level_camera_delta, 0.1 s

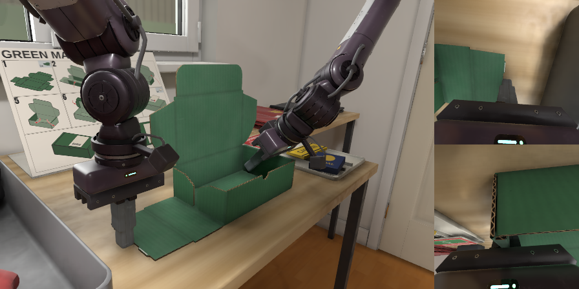R 94 250 657, -47 76 45, -69 0 -72, 9. L -125 264 376, -1 100 -1, -68 -1 -73, 0. Base. Camera 276, 1 30 95, 100 -4 0

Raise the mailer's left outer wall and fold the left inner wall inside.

R500502501502500502491 L503498503501500499500 B500500500
